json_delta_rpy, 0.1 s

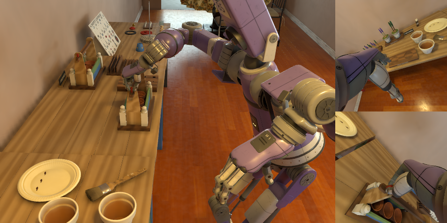R 441 -370 1021, -3 -24 -97, 95 -30 5, 0, tips 16 36 124, 16 58 125, 7 44 65, -10 42 58. L 342 442 1192, 0 0 -100, -100 0 0, 96, tips 15 12 123, 21 -106 124, 4 -106 125, -13 -107 122. Base. Camera 629 853 1663, -24 -82 -53, -96 27 1

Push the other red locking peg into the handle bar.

{"right": {"position": {"x": -0.4, "y": 0.0, "z": -1.9}, "rotation": {"roll": 0.3, "pitch": 0.0, "yaw": 0.0}}}
